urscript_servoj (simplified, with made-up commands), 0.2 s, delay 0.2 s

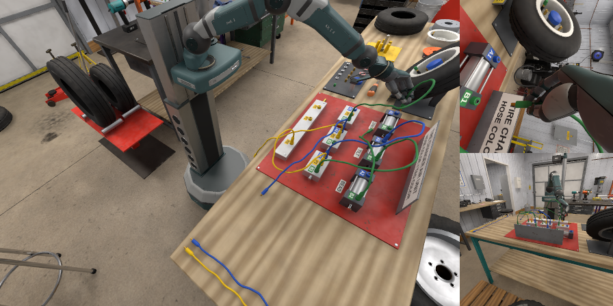R joints -23 60 66 -6 -59, 815 297 1042, 70 -26 -66, 40 91 7, 0, tips 13 41 124, 25 59 127, 5 47 124. Torso joints 738. Base. Camera 746 -577 1570, -45 44 -78, 77 63 -8
servoj([-0.4009, 1.0446, 1.1480, -0.1124, -1.0220])
rq_move(255)
set_thumb([0.013, 0.041, 0.124])
set_index([0.025, 0.059, 0.127])
set_middle([0.005, 0.047, 0.124])
set_torso([0.738])
set_base([0.000, 0.000, 0.0000])

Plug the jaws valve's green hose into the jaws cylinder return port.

servoj([-0.3855, 1.1590, 1.0914, -0.1729, -1.0253])
set_thumb([0.016, 0.050, 0.121])
set_index([0.023, 0.051, 0.124])
set_middle([0.006, 0.046, 0.122])
set_base([0.000, 0.000, -0.0006])
